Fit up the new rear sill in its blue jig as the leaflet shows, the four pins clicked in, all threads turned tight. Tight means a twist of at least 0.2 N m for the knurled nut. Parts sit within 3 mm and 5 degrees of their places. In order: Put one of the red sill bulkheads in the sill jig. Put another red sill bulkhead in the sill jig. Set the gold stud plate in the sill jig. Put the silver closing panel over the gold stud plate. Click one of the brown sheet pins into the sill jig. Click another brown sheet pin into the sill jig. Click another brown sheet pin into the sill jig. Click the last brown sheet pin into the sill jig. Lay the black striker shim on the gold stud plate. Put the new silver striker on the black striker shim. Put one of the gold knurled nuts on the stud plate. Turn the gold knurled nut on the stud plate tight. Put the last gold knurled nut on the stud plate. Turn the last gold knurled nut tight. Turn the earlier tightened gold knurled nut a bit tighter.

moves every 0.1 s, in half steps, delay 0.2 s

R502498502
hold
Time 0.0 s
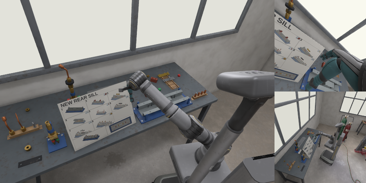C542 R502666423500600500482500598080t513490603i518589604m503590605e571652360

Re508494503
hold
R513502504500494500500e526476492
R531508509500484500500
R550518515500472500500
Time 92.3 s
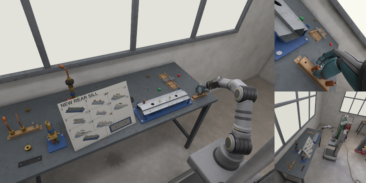C542 R642728500500600500453500588018t512524605i520555605m505556605e652645409

Rt500505500i500494500m500495500
Ri500494500m500495500
Rt500503499i499498500m500499500
Rt501509497i499497499m500498499
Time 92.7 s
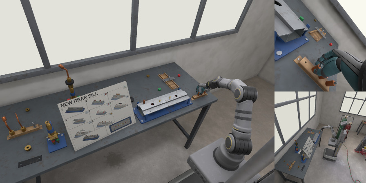C542 R642728500500600500453500588009t513529605i520550606m505551605e652645409

Rt502515494i498495497m500496497
Rt502517494i498493497m500494497
hold
Ri498491497m499493497
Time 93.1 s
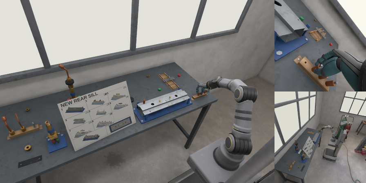C542 R642728500500600500453500588007t513530605i520549606m505550605e652645409

hold
hold
hold
hold
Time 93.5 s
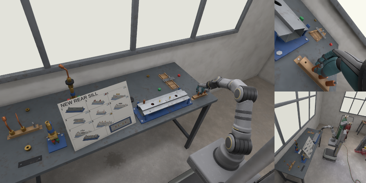C542 R642728500500600500453500588006t513531604i520550606m505550605e652645409

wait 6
R496476498t500514495
R489454494
R461436484
R433432472
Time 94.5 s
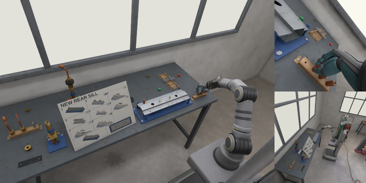C542 R642727500500600500453500588006t513531604i520550606m504549605e652645409

R404434459
R388436451
R381440447
R376444444
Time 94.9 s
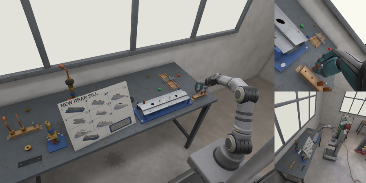C542 R634717497500600500453500588006t512531604i520549606m504549605e648640403

R374454439
R372466434501500503500
R372480429503500504500
R373490427
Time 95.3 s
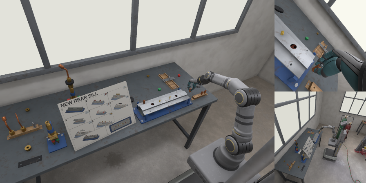C542 R614708488500600500453500588006t512531604i520549606m504549605e642635393

R372498425503500504500
R373502423503500504500
R374502421503500506500
R374502421
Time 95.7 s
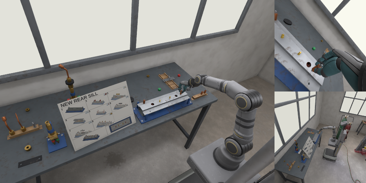C542 R594706477499600502453498588006t512531604i520549606m504549605e639633386

R374504421504500505500
R375504424503502504500
R375504424504502505500
R375502424
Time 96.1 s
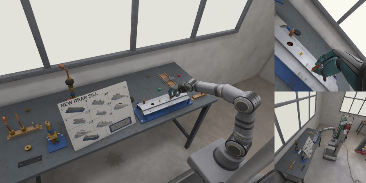C542 R574706464497600504453495588006t512531604i520549606m504549605e635633382

R382502427504500505500
R391504432e446516483
R408510443503500504500
R427518453
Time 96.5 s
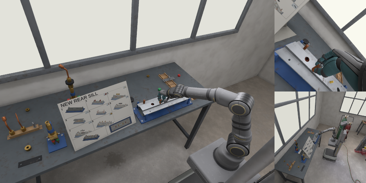C542 R554707452495600506454493588006t512531604i520549606m504549605e627635381

R452526471501500503500
R476530485
R491524495
hold
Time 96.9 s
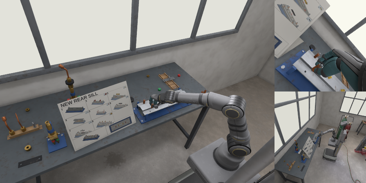C542 R540709444494600507454491588006t512531604i520549606m504549605e620637378

hold
hold
R502500501
hold
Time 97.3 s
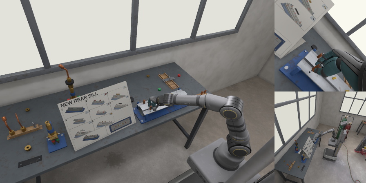C542 R539712443493600507454491588006t512531604i520549606m504549605e618638378

R502502501
R503506499
R503508499t500514495i499491496
R503510499
R502508501
R502508501
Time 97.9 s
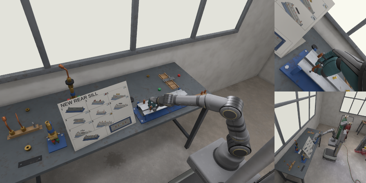C542 R539713443493600507454491588005t512531604i520549606m504549605e618638378

R502508501
R502508501
R502508501
R501508503
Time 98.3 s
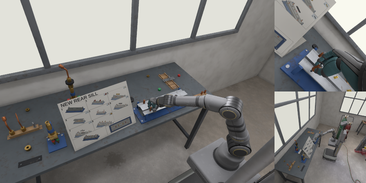C542 R539715442493600507454491588005t511531604i520548605m504549605e617638378

R501508503498500499500
hold
hold
hold
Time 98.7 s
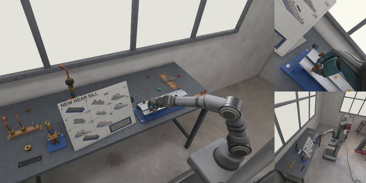C542 R539715442493600507454491588005t511531604i520548605m504549605e617639378

R502508501t502516494i498492497m500491496
R502512501t503520492i498490497m500490495
R501514503
R501516503i497490496m500490495
R501516503
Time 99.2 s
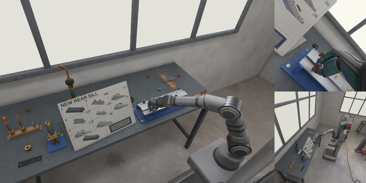C542 R539716442493600507454491588004t511531604i521548605m504549605e617639378

R502516501
R502518501
R502520501
R501522503
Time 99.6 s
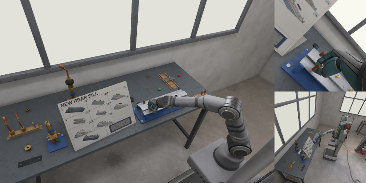C542 R539717443493600507454491588004t511531604i520548605m504549605e616639378

R501524503
R501526503t504521491m500490496
R501528503
R502528501
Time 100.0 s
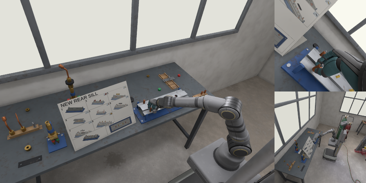C542 R539717442493599507454490588004t511531604i520548605m504549604e616639378

hold
hold
hold
hold
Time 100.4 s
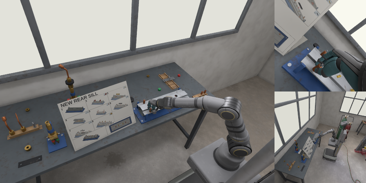C542 R539718442493599507454490588004t511532604i520548605m504550605e615639378

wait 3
R502510501500500500500t504519492i498490496m500491496
R500498500t502509497i499496498m500496498
R503478499t500499500i500501500m501500500
R509458505m500501500
R533448519t500498500i500501500m500501500
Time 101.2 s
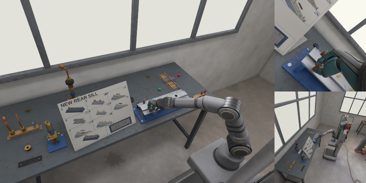C542 R539718442493599507454490588004t511532604i520549605m504550605e616639378

R563452535t500498500i500501500m499502500
R592472552498500499500t500495500i500503500m500504500
R609490563t501491500i500507500m500507500
R620502569497500496500m501505500
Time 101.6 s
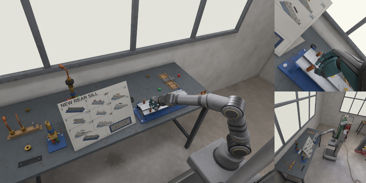C542 R543712444493599507454490588009t511530604i520551605m504552605e621637378

R623506571497500496500i500505500
R625508572t501497500
R625508572497502496500
R626508570
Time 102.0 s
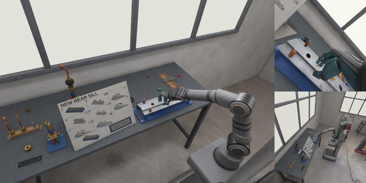C542 R561711454494600506454492588023t512522604i520557605m505558605e630634380

R625506572497500496500
R625508572
R625508572
R625508572497500496500
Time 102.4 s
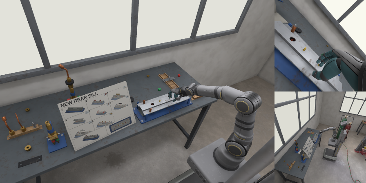C542 R581712465495600505454494589025t512521604i520558605m505558605e636633382

R625508572
R625508572497500496500
R625506572
R626508570499500497500
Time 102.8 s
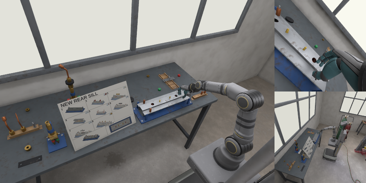C542 R600713477497600503454496589025t512521604i520558605m505558605e641633387

R626508570499500497500
R624508569497500496500
R621508570
R614506566
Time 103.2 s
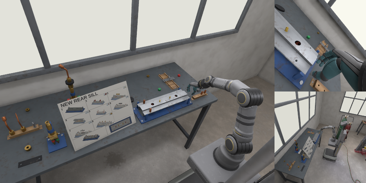C542 R620714488498600502454497589025t512520604i520558605m505558605e645636395

R606508560498500499500
R592506552
R577508542499500497500
R552516529
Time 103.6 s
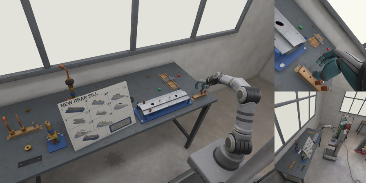C542 R639716499499600501454499589025t512520604i520558605m505558605e651641403

R531522518
R514520507
R505512503500500500500
hold
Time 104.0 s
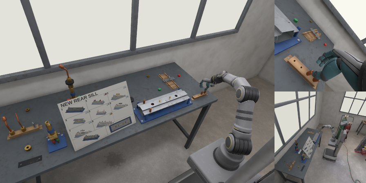C542 R649718504500600500454500589025t512520604i520558605m505558605e654645409

hold
hold
R500512500t500499500i500501500m500502500
R502526501
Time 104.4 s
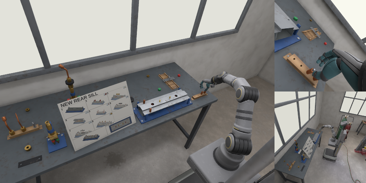C542 R650719505500600500454500589025t512520604i520558605m505558605e655646410

R502538501
R502540501
R500534500
R502526501
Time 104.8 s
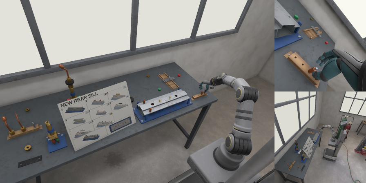C542 R650723505500600500454500589027t512520604i520559605m505560605e655646411

R500516500
hold
hold
hold
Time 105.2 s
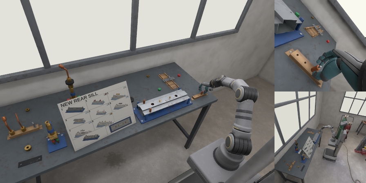C542 R650727505500600500454500589027t512520604i520559605m505560605e656648412

Rt500502500i500497500m500497500
Rt500504500i500495500m500495500
hold
Rt500504500i500495500m500495500
Rt500503500i500495500m500495500
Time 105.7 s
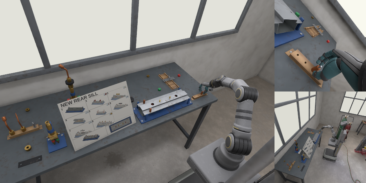C542 R650728505500600500454500589022t512522604i520556605m505557605e656648412

Rt500503500i500495500m500495500
Rt500503500i500495500m500495500
Rt500503500i500495500m500495500
Rt500503500i500494500m500495500
